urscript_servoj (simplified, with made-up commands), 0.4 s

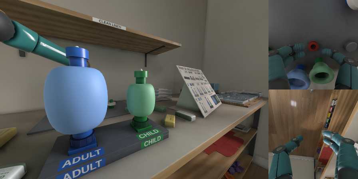R joints 113 101 -79 121 104 -85 -11, 432 -336 127, 0 0 -100, 55 84 0, 56, tips 0 -37 146, 12 36 147, -12 36 147. L joints 111 75 -97 63 -72 75 113, 610 443 30, 0 0 -100, -23 97 0, 41, tips 0 29 130, 12 -28 130, -12 -29 130. Torso joints 359. Base. Camera 181 24 183, 96 26 -11, 26 -97 0
right: servoj([1.9729, 1.7599, -1.3721, 2.1069, 1.8095, -1.4861, -0.1994])
right: rq_move(141)
right: set_thumb([0.000, -0.037, 0.146])
right: set_index([0.012, 0.036, 0.147])
right: set_middle([-0.012, 0.036, 0.147])
left: servoj([1.9426, 1.3175, -1.6882, 1.1025, -1.2582, 1.3069, 1.9660])
left: rq_move(172)
left: set_thumb([0.000, 0.029, 0.130])
left: set_index([0.012, -0.028, 0.130])
left: set_middle([-0.012, -0.029, 0.130])
set_torso([0.359])
set_base([0.000, 0.000, 0.0000])

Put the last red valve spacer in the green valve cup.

left: servoj([1.9117, 1.3035, -1.6880, 1.0952, -1.2595, 1.2743, 1.9652])
left: set_thumb([0.000, 0.030, 0.130])
